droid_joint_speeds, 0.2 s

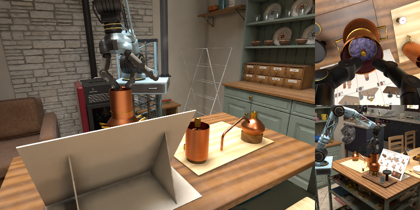R joints 10 20 22 103 -3 59 -94, 661 109 313, -2 8 -100, -29 95 8, 18, tips 0 -22 176, 30 119 162, 0 19 178, -30 122 159. Torso joints 579. Camera 1348 331 436, -95 -13 -28, -12 99 -3

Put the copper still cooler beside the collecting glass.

[-0.32, 0.13, -0.02, -0.25, -0.08, 0.09, 0.57, 0.76, 0.000, -0.037, 0.000, 0.000, 0.015, -0.009, 0.000, 0.037, 0.000, 0.000, 0.000, 0.000, 0.000]
